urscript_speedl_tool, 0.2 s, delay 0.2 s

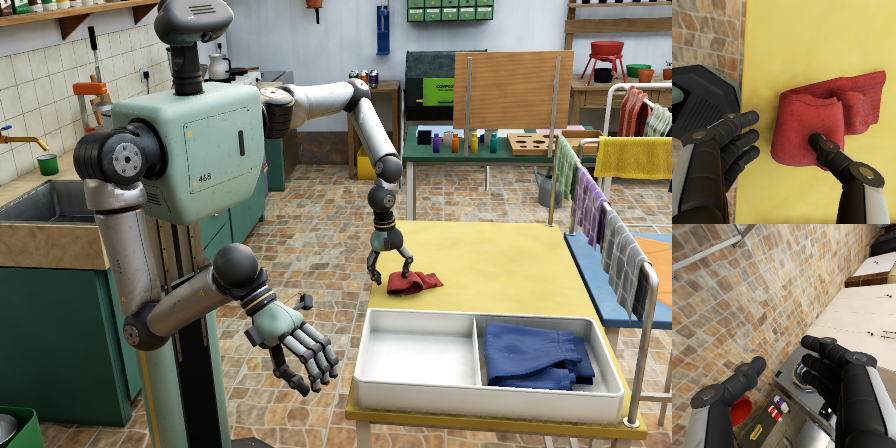R -64 646 902, 54 75 -39, 60 -66 -44, 40, tips 0 -30 145, 23 28 147, 0 28 147, -23 28 147. L 126 826 1645, 10 99 0, 99 -10 -5, 56, tips 0 38 145, 23 -37 147, 0 -36 147, -23 -36 147. Base. Camera 869, -1 37 93, 100 4 0

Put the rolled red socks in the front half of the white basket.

speedl(in_tool([0.000, 0.000, 0.000, 0.00, 0.00, 0.00]), a=5) # right
rq_move(175) # right
set_thumb([0.000, 0.000, 0.000]) # right
set_index([0.000, 0.000, 0.000]) # right
set_middle([0.000, 0.000, 0.000]) # right
set_ring([0.000, 0.000, 0.000]) # right
speedl(in_tool([0.000, -0.003, 0.020, 0.00, 0.00, 0.00]), a=5) # left
rq_move(139) # left
set_thumb([0.000, 0.000, 0.000]) # left
set_index([0.000, 0.000, 0.000]) # left
set_middle([0.000, 0.000, 0.000]) # left
set_ring([0.000, 0.000, 0.000]) # left
set_base([0.000, 0.000, 0.00])
